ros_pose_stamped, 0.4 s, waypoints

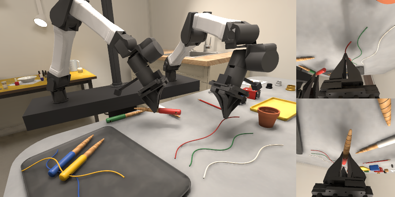R 390 19 62, 37 38 -85, -72 70 0, 15. L 555 197 56, 2 -44 -90, 100 7 -1, 1. Camera 899 -231 312, -86 38 -34, 43 90 -6
right_pose: {position: {x: 0.3897, y: 0.0191, z: 0.0623}, orientation: {x: -0.374, y: 0.886, z: 0.105, w: 0.254}}
right_gripper: {position: 0.0146}
left_pose: {position: {x: 0.5547, y: 0.1971, z: 0.0562}, orientation: {x: 0.662, y: 0.715, z: -0.158, w: 0.163}}
left_gripper: {position: 0.0010}

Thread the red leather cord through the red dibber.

right_pose: {position: {x: 0.3871, y: 0.0274, z: 0.0667}, orientation: {x: -0.366, y: 0.887, z: 0.108, w: 0.260}}
right_gripper: {position: 0.0099}
left_pose: {position: {x: 0.5431, y: 0.1920, z: 0.0621}, orientation: {x: 0.608, y: 0.761, z: -0.165, w: 0.157}}
left_gripper: {position: 0.0000}
